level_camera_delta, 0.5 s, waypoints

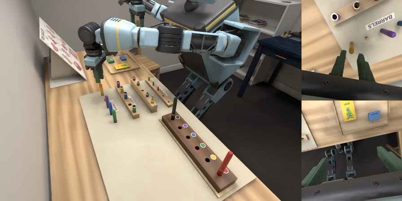R -73 289 1035, 0 100 0, -47 0 88, 110. L -231 423 680, 0 100 1, -18 1 -98, 26. Base. Camera 534, 1 63 78, 100 -2 0

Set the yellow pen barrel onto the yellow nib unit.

R500500500 L498564501500500502500 B500500500
